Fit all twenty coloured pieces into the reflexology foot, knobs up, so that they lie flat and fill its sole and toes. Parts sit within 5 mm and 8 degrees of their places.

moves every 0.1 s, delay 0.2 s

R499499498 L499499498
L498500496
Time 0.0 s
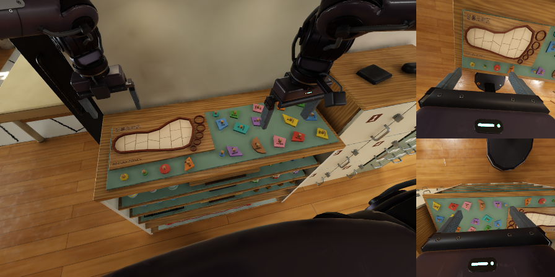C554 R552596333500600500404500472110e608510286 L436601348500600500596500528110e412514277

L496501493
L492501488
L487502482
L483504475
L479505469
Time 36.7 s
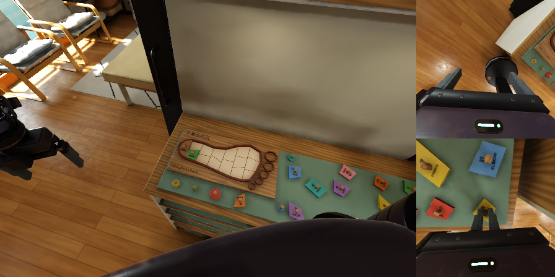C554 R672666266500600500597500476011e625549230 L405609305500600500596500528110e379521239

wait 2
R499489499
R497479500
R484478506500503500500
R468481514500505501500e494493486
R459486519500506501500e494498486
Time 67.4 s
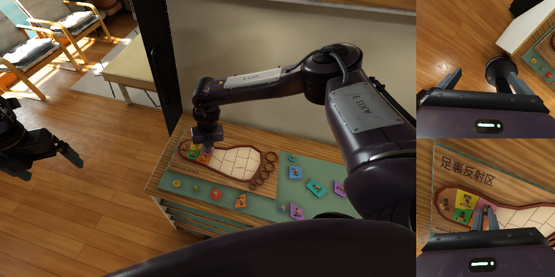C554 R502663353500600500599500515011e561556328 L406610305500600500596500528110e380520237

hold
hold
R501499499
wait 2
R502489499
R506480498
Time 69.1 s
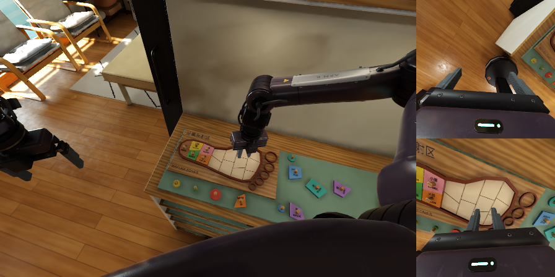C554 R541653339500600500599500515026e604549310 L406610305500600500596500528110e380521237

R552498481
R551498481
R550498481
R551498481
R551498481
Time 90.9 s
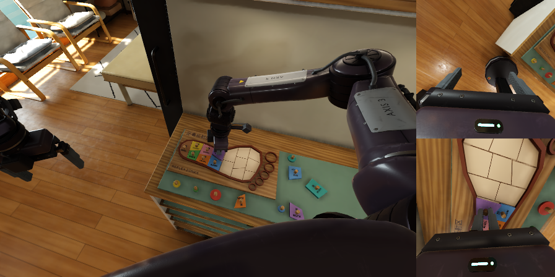C554 R513661350500600500502500400010e574557326 L406610304500600500596500528110e380521238

R501505499
R500504499
R500504499
R501503499500500500515
R501501499
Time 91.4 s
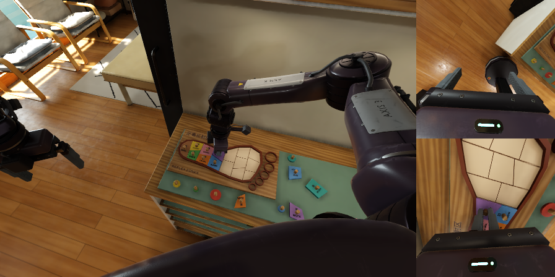C554 R513663350500600500502500400010e573559326 L406610305500600500596500528110e380521238

hold
hold
hold
hold
hold
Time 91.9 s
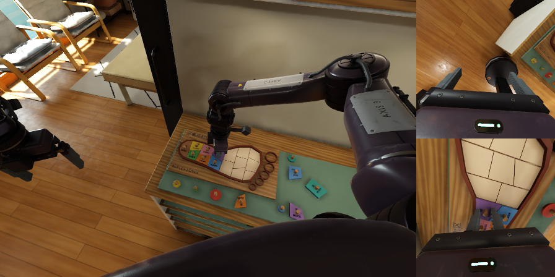C554 R513664350501600500502500400025e573559326 L406610304500600500596500528110e380521237

hold
R501489499500499500500
R505479498500497501500
R520478492500491501500
R536482485500484500500
R546487481500482500500
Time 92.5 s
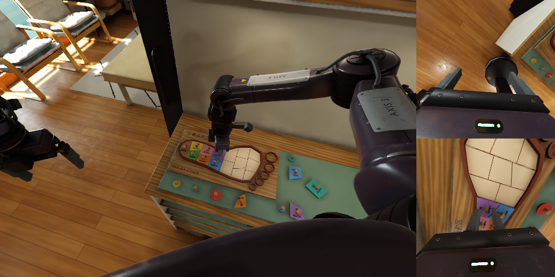C554 R517657348500600500509500400025e579555324 L406610304500600500596500528110e380521237

R550491479500482500500e543489479
R551494479500481500500e541490474
R551495479500481500500
R550496479500482500500
R550497479500481499500
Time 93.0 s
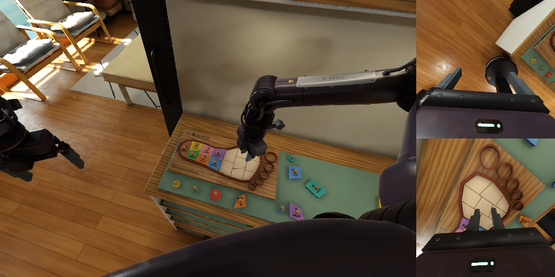C554 R543652338499600500543501410025e604550310 L406610305500600500596500528110e380521238

R550498478500481499500
R551499479500482500500
R551500479499481500500
R550500478500481499500
R550501478500481499500
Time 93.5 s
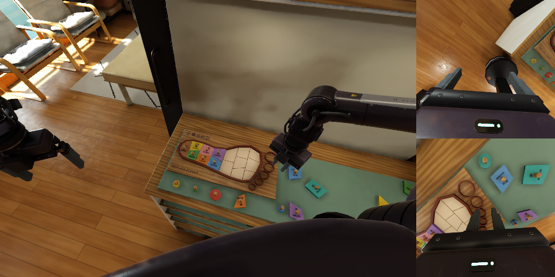C554 R571652327499600500572500431025e623552284 L406610305500600500596500528110e380521238

R549502479500481500500
R545504481500481500500
R539505484500481499500e504503466
R527506489500481499500e502503478
R516506493500483500500
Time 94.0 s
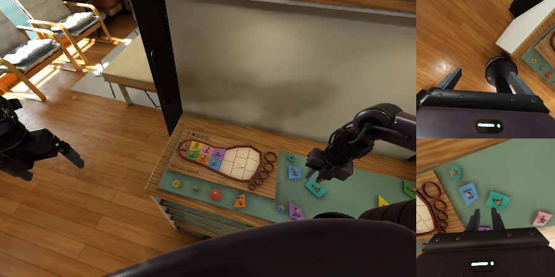C554 R596653316500600500592500461025e629555257 L405610305500600500596500528110e379521238

R508504496500490500500
hold
hold
hold
hold
R499499499
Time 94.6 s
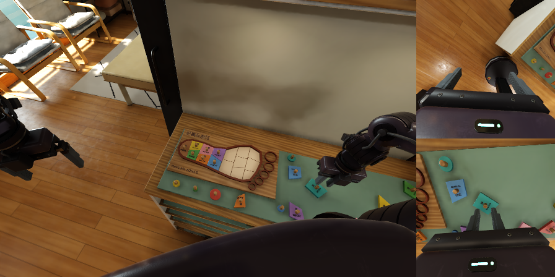C554 R600655314500600500597500476025e629555254 L406610305500600500596500528110e380521238

R498499499
hold
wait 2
R499508499500499499500
R499517499
R500520499
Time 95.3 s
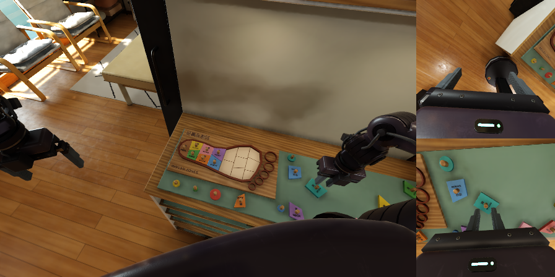C554 R600657315500600500597500476025e629555255 L406610305500600500596500528110e380521238

R500518499
R500513499
R500507499
R499503499
hold
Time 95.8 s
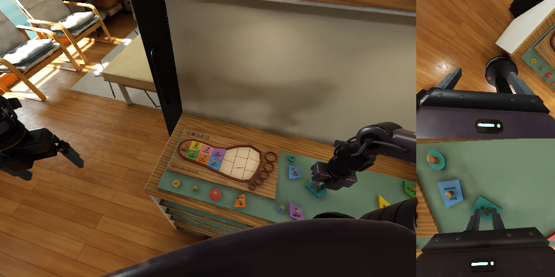C554 R600665314501600500597499477025e629554260 L406610305500600500596500528110e380521238

hold
R500499499
R500499499501500500475
hold
hold
hold
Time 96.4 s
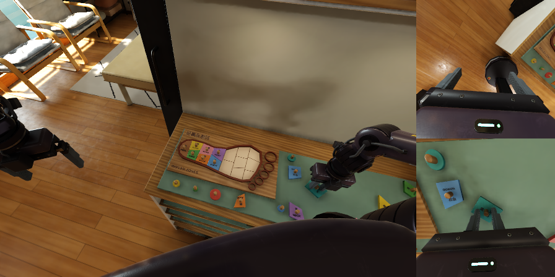C554 R600666314501600500597500477022e629554260 L405610305500600500596500528110e380521238

hold
hold
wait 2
R500489499
R497479499500501501500
R485475502499507501500
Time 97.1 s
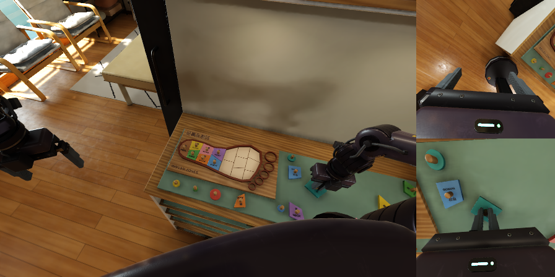C554 R600664314501600501597500477010e629554259 L405610305500600500596500528110e380521238

R470476506499513500500
R459481510500515499500
R452487512500516500500
R450491512500517500500
R450493511500517500500
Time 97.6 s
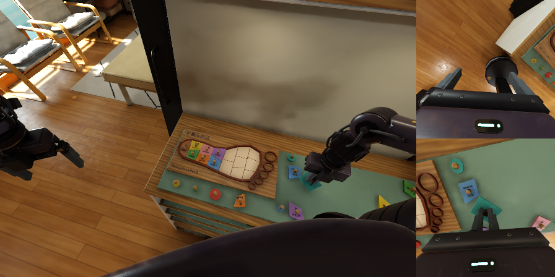C554 R586654318500600500591500458010e628554269 L405610305500600500596500528110e380521239

R449494511500517500500
R449494512500517501500
R449495512500517501500e468494553
R449497512500518500500
R449498512500518500500
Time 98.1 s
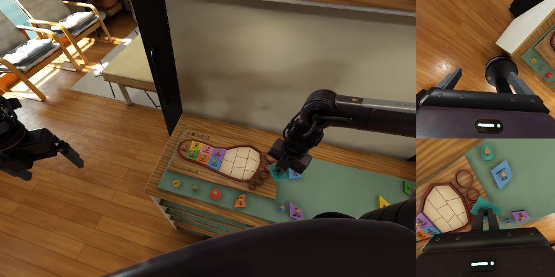C554 R558650325500600500573500432010e616552297 L406610305500600500596500528110e380521238

R449500511500517500500
R450502511500517501500
R452505511501517501500
R461511509501515500500
R473517506500512500500
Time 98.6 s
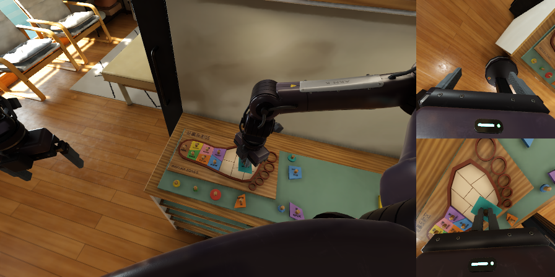C554 R527651333500600500544500410010e593553318 L406610305500600500596500528110e380521238

R486519504500507501500
R497516501e492507503
R502509499e495500502
R502502499e497500501
hold
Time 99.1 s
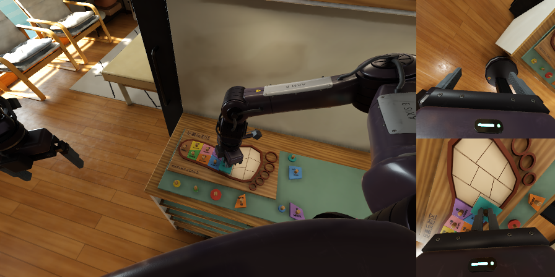C554 R520660335500600500533500406010e584557322 L406610304500600500596500528110e380521237

hold
hold
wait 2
R502499499
hold
hold
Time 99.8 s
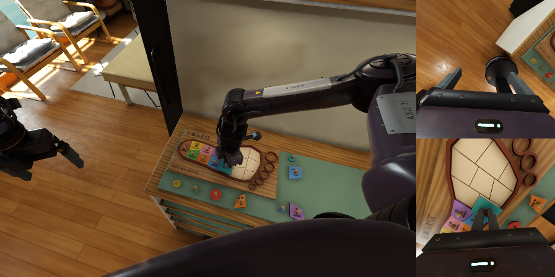C554 R520660335500600500533500406010e585557322 L406610305500600500596500528110e380521238

hold
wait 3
R501501500500501500500
R501502500
R501504499
R501505499
